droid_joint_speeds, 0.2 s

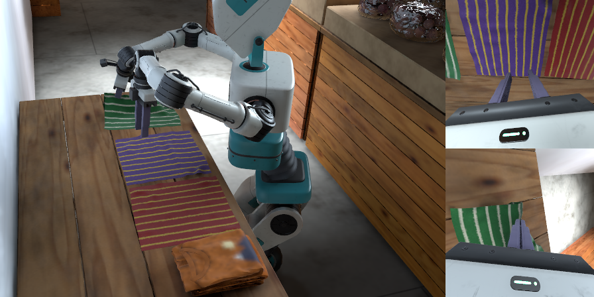R joints 100 28 -103 77 -110 92 -133, 620 -277 882, 29 -43 -85, -4 -90 44, 2. L joints 123 27 -109 101 -66 84 -80, 440 110 951, 6 5 -100, -54 84 1, 46. Torso joints 263. Base. Camera 99 1638 1864, 3 -85 -53, -100 -7 6

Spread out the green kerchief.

[0.07, -0.24, -0.16, -0.03, -0.20, 0.25, 0.22, 0.99, 0.00, 0.00, 0.00, 0.00, 0.00, 0.00, 0.00, 0.64, 0.000, 0.000, 0.000, 0.00]
